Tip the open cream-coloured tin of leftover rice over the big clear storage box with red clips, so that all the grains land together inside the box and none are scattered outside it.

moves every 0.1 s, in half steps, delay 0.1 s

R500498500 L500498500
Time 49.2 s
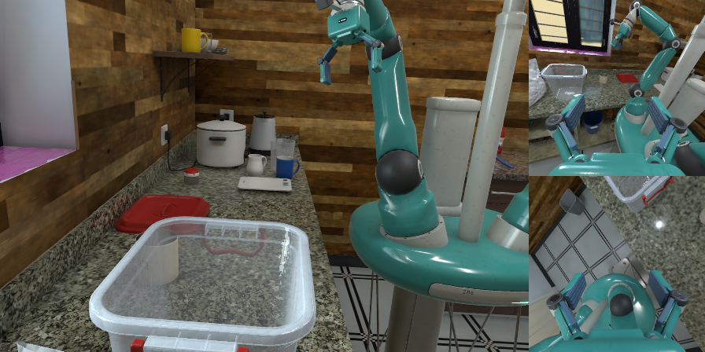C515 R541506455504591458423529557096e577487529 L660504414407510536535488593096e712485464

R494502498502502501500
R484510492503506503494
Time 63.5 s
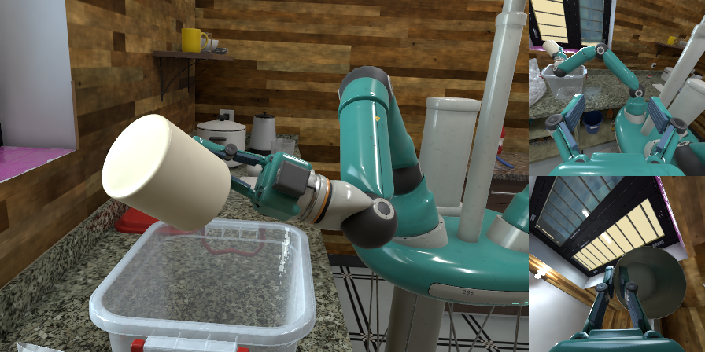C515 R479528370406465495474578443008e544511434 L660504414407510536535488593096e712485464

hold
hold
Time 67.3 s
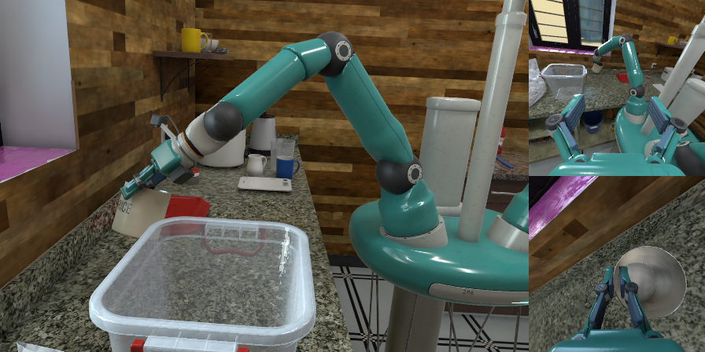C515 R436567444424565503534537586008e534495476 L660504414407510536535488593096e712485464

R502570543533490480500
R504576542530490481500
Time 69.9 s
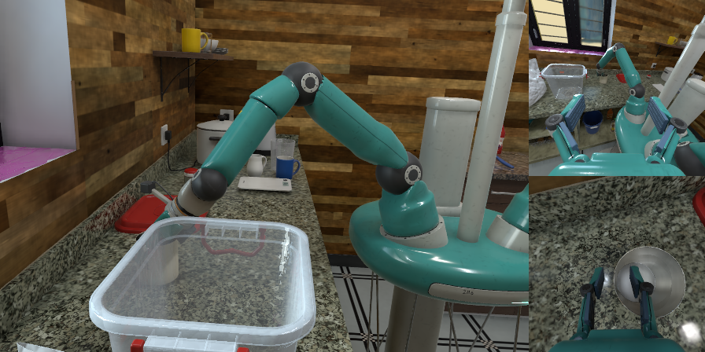C515 R437605458437576517527500596042e519510472 L659504414407510536535488593096e712485464

R524432494500502500540
R528424493500502500540
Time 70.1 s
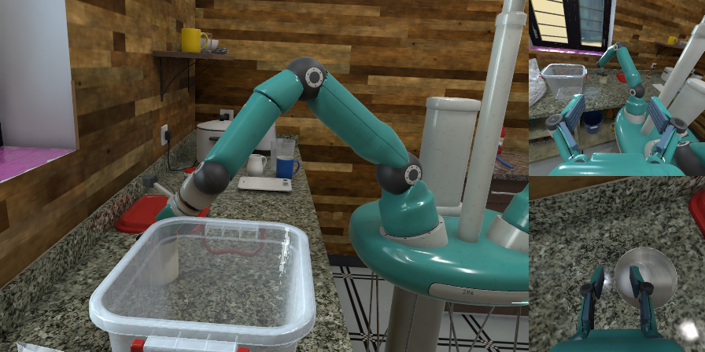C515 R439600458437575517527500596042e522507473 L659504414407510536535488593096e712485464

R528422493500500500540
R525422494500500500540
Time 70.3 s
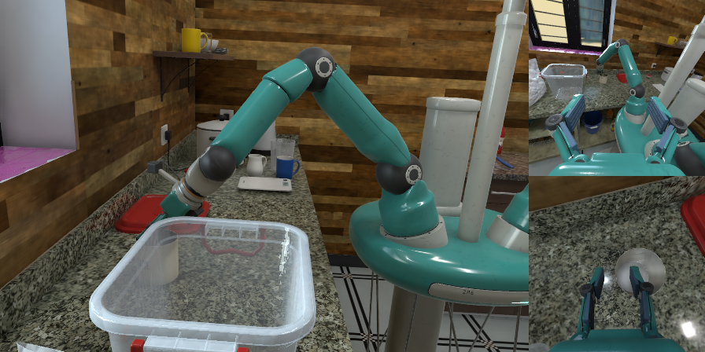C515 R442591457437575518527500596044e526501474 L660504414407510536535488593096e712485464

R524428494501500498540
R518446496501500498530
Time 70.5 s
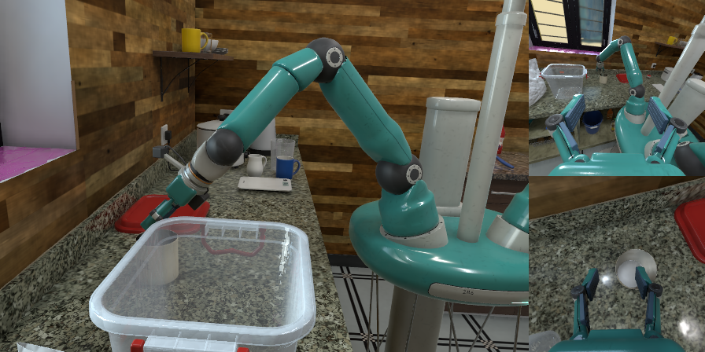C515 R445583456436575518527500596066e531497476 L660504414407510536535488593096e712485464

R511466498
R504484499
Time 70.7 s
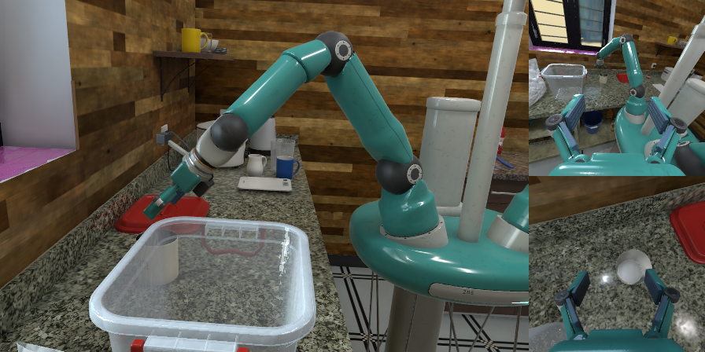C515 R447577455437575518527500596093e535494477 L660504414407509536535488593096e712485464

hold
hold
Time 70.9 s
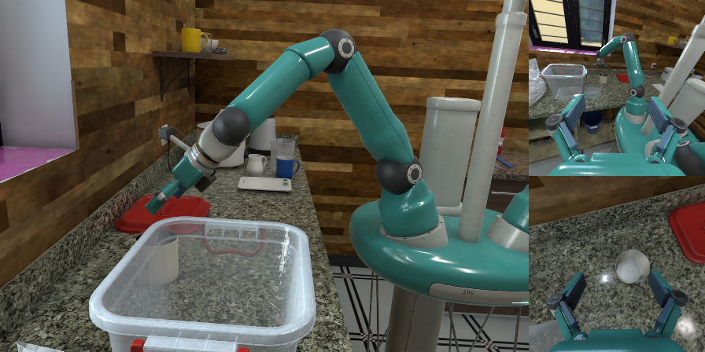C515 R448575455437576518527500596096e536493478 L660504414407510536535488593096e712485464

hold
hold
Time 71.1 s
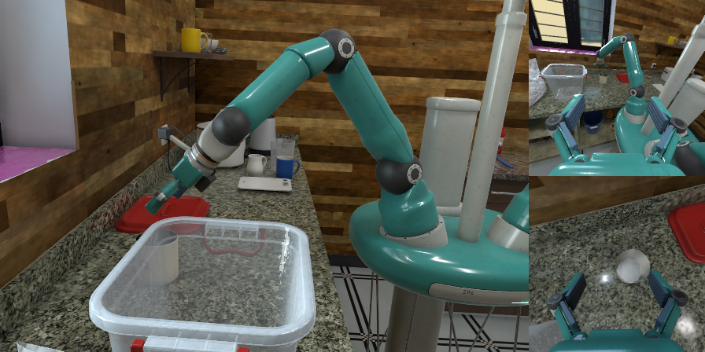C515 R448575455437576518527500596096e536493478 L660504414407510536535488593096e712485464

hold
hold
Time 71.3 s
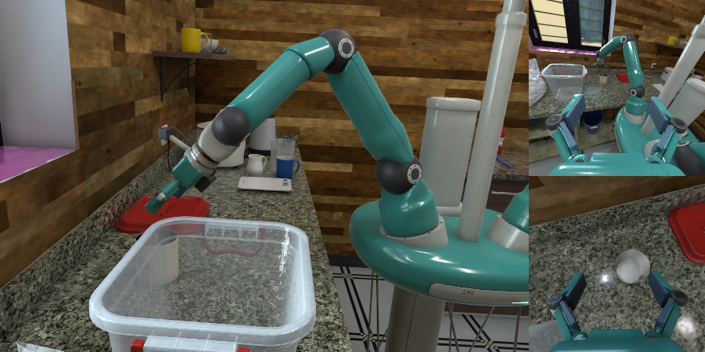C515 R448575455437576518527500596096e536493478 L660504414407510536535488593096e712485464

hold
R500498500
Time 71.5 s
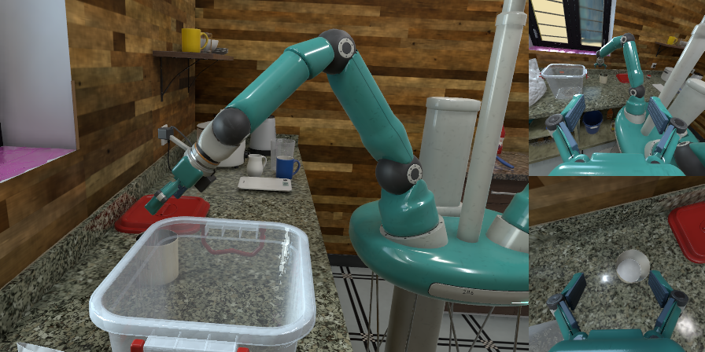C515 R448575455437576518527500596096e536493478 L660504414407510536535488593096e712485464

hold
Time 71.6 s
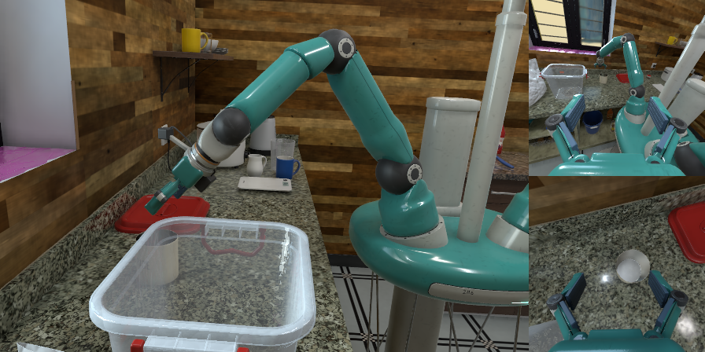C515 R448575455437576518527500596096e536493478 L660504414407510536535488593096e712485464

hold
hold
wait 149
done
